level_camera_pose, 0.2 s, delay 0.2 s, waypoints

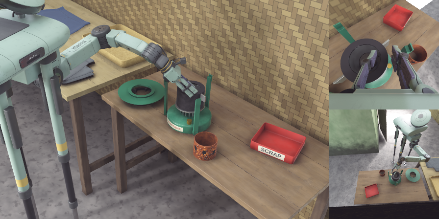R 136 941 1499, 72 69 -5, -3 -4 -100, 39. Base. Camera 1901, 1 58 82, 100 -2 0
R534735625572569495497496400039 B500500500

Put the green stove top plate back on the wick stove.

R522721635571570503509496400090
